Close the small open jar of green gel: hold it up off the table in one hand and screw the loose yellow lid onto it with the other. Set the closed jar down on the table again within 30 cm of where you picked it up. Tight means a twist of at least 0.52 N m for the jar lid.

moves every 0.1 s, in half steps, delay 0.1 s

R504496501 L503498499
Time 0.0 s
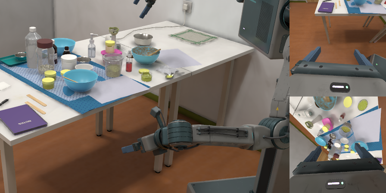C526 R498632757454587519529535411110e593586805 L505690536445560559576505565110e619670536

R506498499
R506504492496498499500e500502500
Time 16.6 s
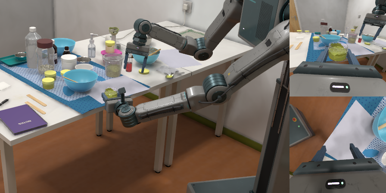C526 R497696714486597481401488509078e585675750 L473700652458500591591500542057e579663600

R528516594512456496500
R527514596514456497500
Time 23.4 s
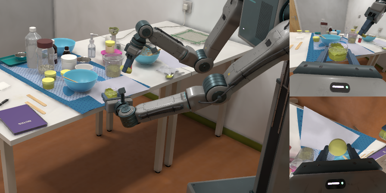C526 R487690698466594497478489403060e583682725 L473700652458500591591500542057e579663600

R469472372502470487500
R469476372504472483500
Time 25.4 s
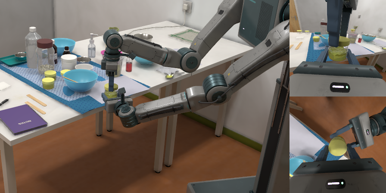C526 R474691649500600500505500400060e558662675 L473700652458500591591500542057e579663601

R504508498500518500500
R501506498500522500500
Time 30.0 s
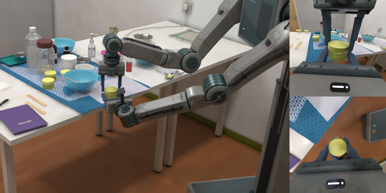C526 R474695649500600500600500505060e558663675 L473700652459501591591500541057e579663600

R503500499500524500500
R503500499500524500500
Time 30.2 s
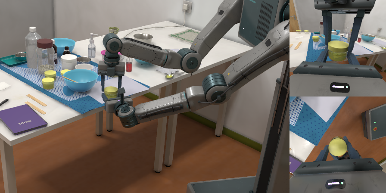C526 R474695649500600500600500497060e558663675 L473700652459500591591499541057e579662600

R503502499500524500500
R503502499499526502500
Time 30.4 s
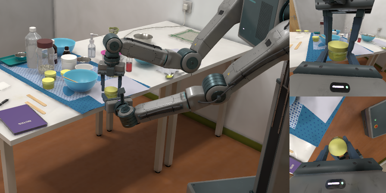C526 R474695649500600500600500491060e558663675 L473700652459500591591499541057e579662600

R503500499499526502500
R500500500499528502500
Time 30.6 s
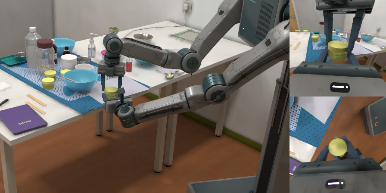C526 R475695649500600500599500486060e558663675 L473700652461500592592500539057e578662600

R502498501500494500500 L503498499500498500500
hold
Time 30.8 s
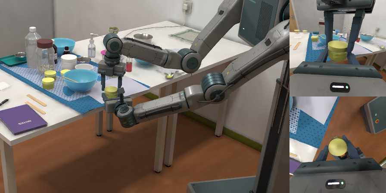C526 R474695649500600500598500481060e558663675 L473700652461500592592500539057e577661600

hold
hold
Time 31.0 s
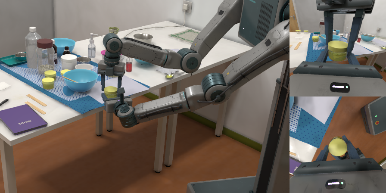C526 R474695649500600500599500485059e558663675 L473700652460500591591500540057e578662600

L506496499
R503496499500500500500
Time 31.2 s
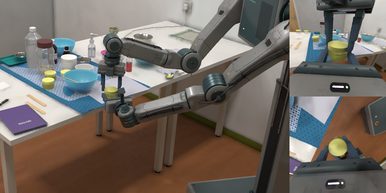C526 R474695649500600500599500486059e558663675 L473700652459500591591500541057e578662600

R503496499500502500500
R503496499500506500500
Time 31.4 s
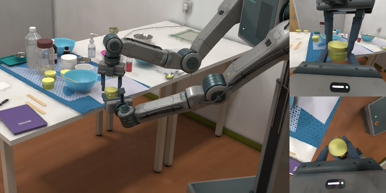C526 R474695649500600500599500485059e558663675 L473700652460500592592500540057e578662600

R503496499500510500500
R503496499500510500500
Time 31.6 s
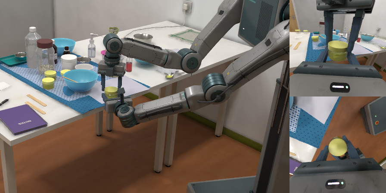C526 R474695649500600500599500484059e558663675 L473700652461501592592499539057e578662600

hold
hold
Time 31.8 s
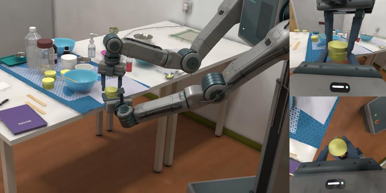C526 R475695649500600500598500482059e558663675 L473700652462501592592499538057e577661599

hold
R502496501502508501500
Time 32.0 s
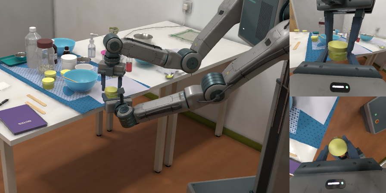C526 R475695649500600500598500481059e558663675 L473700652462501592592499538057e577661599

R502496501500512500500
hold
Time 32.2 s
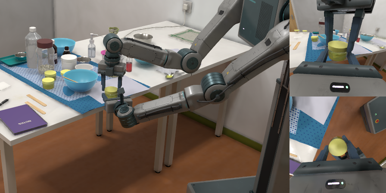C526 R475695649500600500598500480059e558663675 L473700652462500592592499538057e577661599

R500498500500510500500
hold
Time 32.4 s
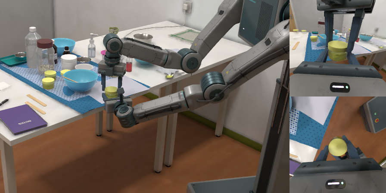C526 R475695649501600500598499479059e558663675 L473700652463501593593499537057e576660599

hold
R500496500
